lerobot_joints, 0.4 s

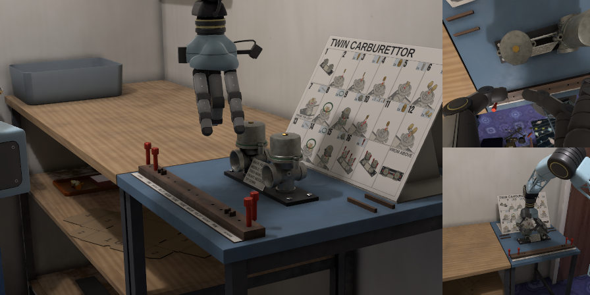R joints -54 50 -53 102 49 55 98, 698 201 927, -1 0 -100, -47 -88 0, 26, tips 0 -28 158, 30 124 157, 0 21 160, -30 125 157. Torso joints 510. Base. Camera -172 -953 1232, 59 77 -24, 79 -62 -3
{"j1.pos": -54.4, "j2.pos": 50.4, "j3.pos": -53.4, "j4.pos": 101.8, "j5.pos": 49.3, "j6.pos": 55.1, "j7.pos": 97.8, "grip.pos": 17, "thumb_x.pos": 0.0, "thumb_y.pos": -28.0, "thumb_z.pos": 157.9, "index_x.pos": 30.3, "index_y.pos": 124.5, "index_z.pos": 157.2, "middle_x.pos": 0.0, "middle_y.pos": 21.1, "middle_z.pos": 160.1, "ring_x.pos": -30.3, "ring_y.pos": 124.9, "ring_z.pos": 156.8, "t1.pos": 510.1, "forward.pos": 0.0, "left.pos": 0.0, "turn_left.pos": 0.0}

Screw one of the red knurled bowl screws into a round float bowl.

{"j1.pos": -61.4, "j2.pos": 50.8, "j3.pos": -50.1, "j4.pos": 100.4, "j5.pos": 48.4, "j6.pos": 53.3, "j7.pos": 97.8, "grip.pos": 12, "thumb_x.pos": 0.0, "thumb_y.pos": -22.6, "thumb_z.pos": 158.1, "index_x.pos": 30.3, "index_y.pos": 124.5, "index_z.pos": 157.5, "middle_x.pos": 0.0, "middle_y.pos": 18.3, "middle_z.pos": 160.0, "ring_x.pos": -30.3, "ring_y.pos": 124.8, "ring_z.pos": 156.9, "t1.pos": 510.7, "forward.pos": -0.1, "left.pos": 0.0, "turn_left.pos": 0.0}
